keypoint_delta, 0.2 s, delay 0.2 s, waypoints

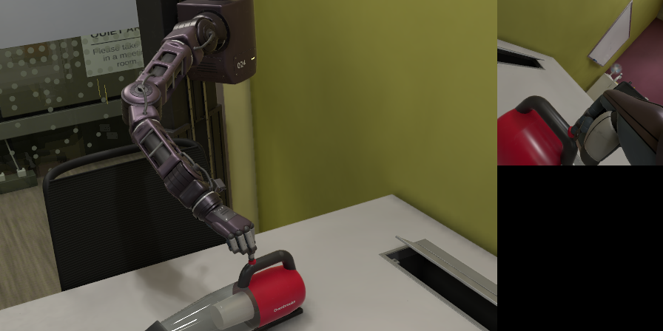R -43 734 1235, 27 95 -13, 72 -29 -63, 0, tips 18 37 67, 15 40 105, 5 36 63, -8 34 56, -19 33 50. Camera 895, -2 40 92, 100 6 0

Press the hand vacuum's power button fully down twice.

R500495497495502504496503504t500500500i500500500m500500500r500500500l500500500
